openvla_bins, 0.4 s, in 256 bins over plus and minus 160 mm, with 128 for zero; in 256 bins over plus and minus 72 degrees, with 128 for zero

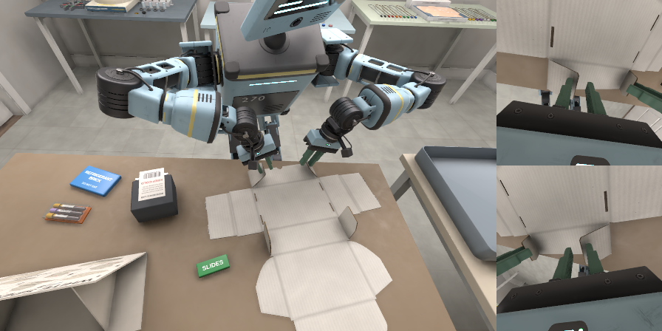R 56 7 781, 31 56 76, -93 36 12, 26. L 204 -12 805, -36 66 66, -91 -9 -41, 26. Base. Camera 667, 3 -65 -76

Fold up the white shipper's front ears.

135 150 156 131 138 120 52 118 151 153 125 118 136 51 128 128 128
